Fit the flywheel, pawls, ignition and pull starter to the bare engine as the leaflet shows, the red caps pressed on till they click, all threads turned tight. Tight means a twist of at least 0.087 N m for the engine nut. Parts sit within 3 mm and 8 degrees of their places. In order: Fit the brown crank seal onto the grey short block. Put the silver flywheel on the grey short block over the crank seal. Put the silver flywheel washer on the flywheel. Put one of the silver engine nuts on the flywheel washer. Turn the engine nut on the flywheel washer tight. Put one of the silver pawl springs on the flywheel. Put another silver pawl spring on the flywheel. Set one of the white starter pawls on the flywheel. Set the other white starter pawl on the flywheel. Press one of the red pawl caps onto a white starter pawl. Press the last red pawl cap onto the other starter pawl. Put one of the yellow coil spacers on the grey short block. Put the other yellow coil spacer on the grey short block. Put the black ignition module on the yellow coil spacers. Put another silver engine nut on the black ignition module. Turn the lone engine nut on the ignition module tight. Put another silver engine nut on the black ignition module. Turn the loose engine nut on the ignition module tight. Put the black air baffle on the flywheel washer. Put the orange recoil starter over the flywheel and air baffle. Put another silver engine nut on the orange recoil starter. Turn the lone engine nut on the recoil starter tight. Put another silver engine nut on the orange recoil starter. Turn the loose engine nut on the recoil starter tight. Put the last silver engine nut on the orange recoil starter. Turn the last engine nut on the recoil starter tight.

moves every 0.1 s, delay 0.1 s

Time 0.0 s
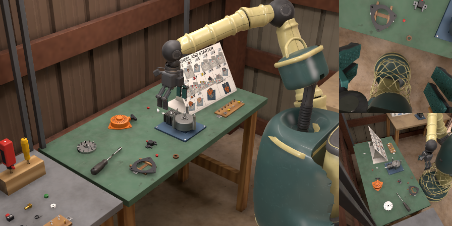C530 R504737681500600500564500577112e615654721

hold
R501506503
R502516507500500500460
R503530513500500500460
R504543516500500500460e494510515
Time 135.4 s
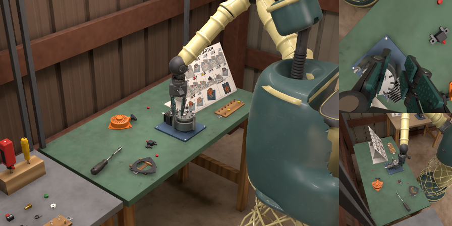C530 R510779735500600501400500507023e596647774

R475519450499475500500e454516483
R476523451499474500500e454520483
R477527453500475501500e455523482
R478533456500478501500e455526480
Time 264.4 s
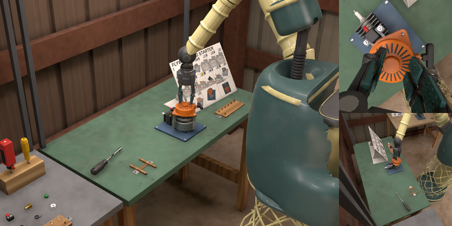C530 R522774761500600501599500486041e593622747

R538498542
R541503544e539505525
R541505543500500500500e539508526
R541508544500500500500e535509522
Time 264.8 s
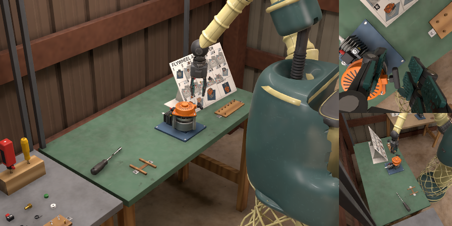C530 R539774779500600501599500486041e610622757

R541510544e533511521
R541511544e533513521
R541512543e532514520
R540514542e530516519
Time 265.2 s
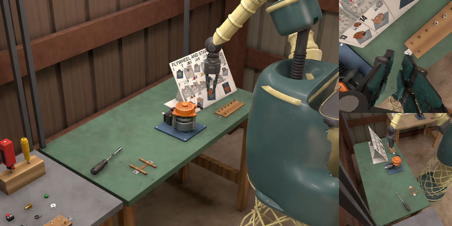C530 R557778799499600500599501486017e627627768

R539515543e529518518
R539517543e528520518
R539518542e527521518
R538521541500501499500e525523518
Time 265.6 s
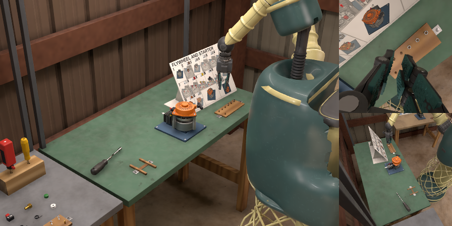C530 R575785819499600500599501485017e641636777

R537525540e522527518
R532529535
R525531527
R515529516501500500500
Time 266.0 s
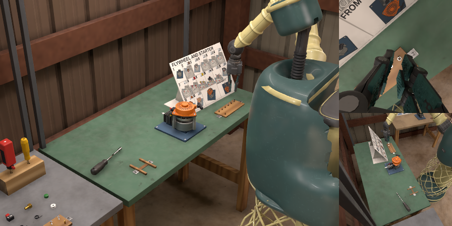C530 R591799837500600499599500485017e652651787

R506524506
R500514501e497510506
R499505499e500504503
Re499500500
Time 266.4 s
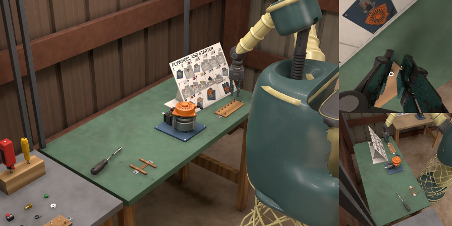C530 R593806839500600500599500485017e652655790

hold
hold
R499499499
hold
R499499499
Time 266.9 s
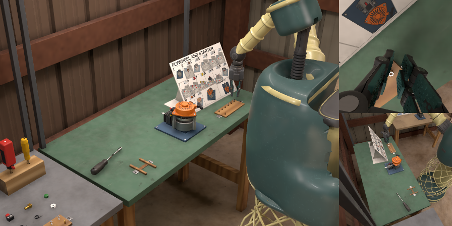C530 R593806838500600500599500485017e651655790

hold
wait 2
R500502497
R499504495500499500500
R499505495
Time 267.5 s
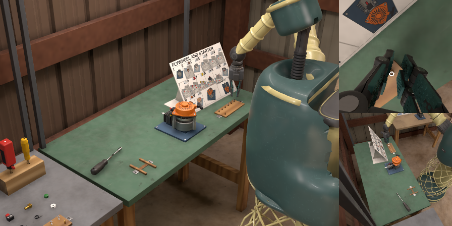C530 R593807838500600500599500485017e651655790

R499505496
R500508497
R500510498
R500507500
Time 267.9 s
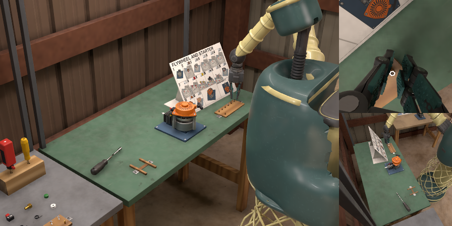C530 R592810836500600500599500485017e649656790

R499503500
hold
hold
R500499499500500500483
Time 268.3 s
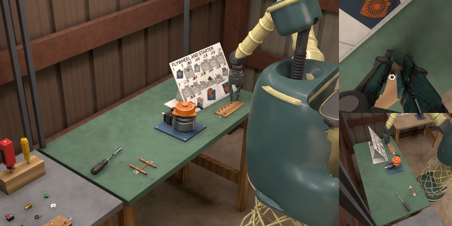C530 R592812836500600500599500485017e648658791

hold
hold
hold
hold
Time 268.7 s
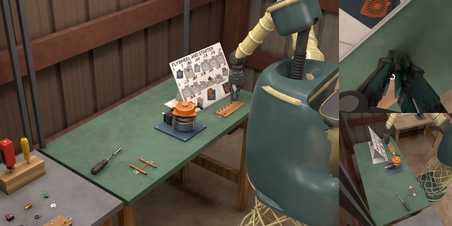C530 R592812836500600500599500485009e648658791

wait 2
R500498500
R500497499
R500494499
R500491499
R499489500
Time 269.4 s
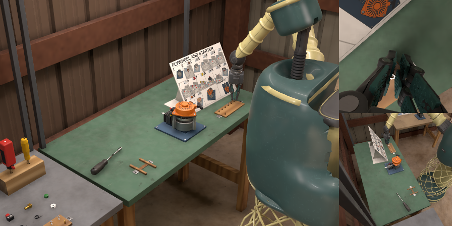C530 R593811836500600500599500485009e649657791

R500490500
R500493499
hold
hold
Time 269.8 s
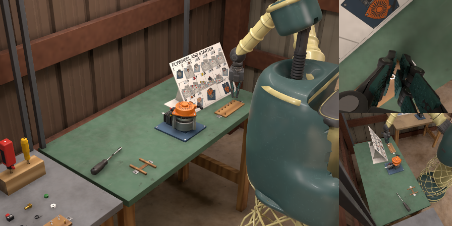C530 R593807836500600500599500486009e650654789

R499500500
R499498499
R496488497500499500500e505494497
R491477492e505487493
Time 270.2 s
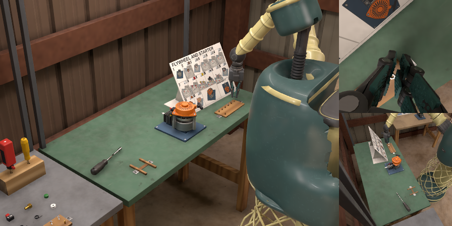C530 R592807836500600500599500485009e650654789

R479469482500497500500e495479488
R467466473500496500500e485475484
R458467467500495499500e478475484
R454471463500495499500e476478485
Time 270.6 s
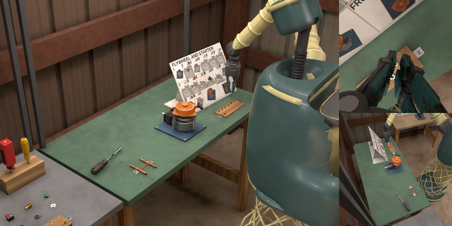C530 R584795829499600500599501489009e648645784

R453475462499494500500e473481486
R453479462499493501500e472484486
R452482462499493501500e471487487
R451483461499494500500e470489487
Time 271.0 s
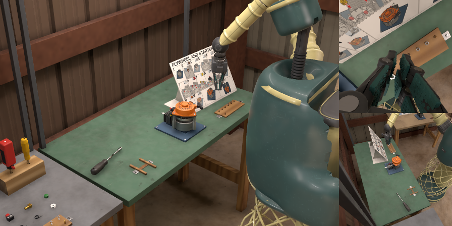C530 R563783813500600500600500499009e635636777

R451485460500494500500e468491487
R451488460500494501500e466493487
R450491461499494501500e464495487
R451495462499495500500e463499487
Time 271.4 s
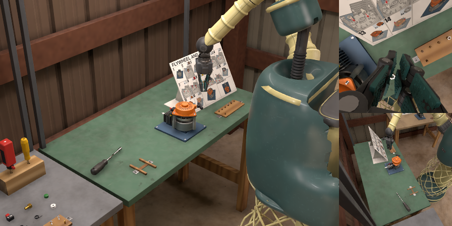C530 R542777795500600500600500508009e620631770

R458503467500496500500e465503490
R468510474500497501500e469506493
R482515486
R494517496
